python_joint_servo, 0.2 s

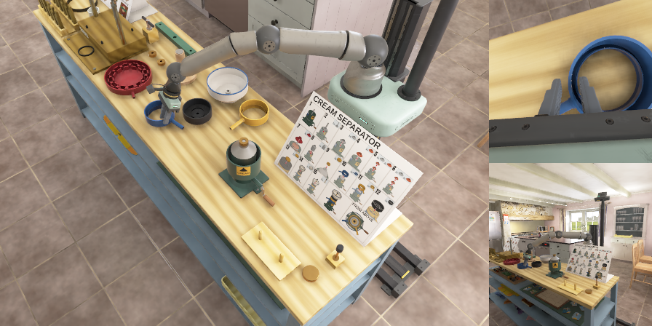R joints 39 77 9 40 2 44 -30, 703 -437 847, 37 -7 -93, -18 -98 0, 25. Torso joints 578. Base. Camera 1159 660 2049, -38 -47 -80, -78 62 0
arm.servo_j([0.678, 1.338, 0.152, 0.697, 0.040, 0.768, -0.516])
arm.gripper.move(0.025)
torso.move(0.578)
base.move(0.000, 0.000, 0.000)

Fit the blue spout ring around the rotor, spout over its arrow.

arm.servo_j([0.678, 1.340, 0.152, 0.694, 0.040, 0.769, -0.516])
arm.gripper.move(0.000)
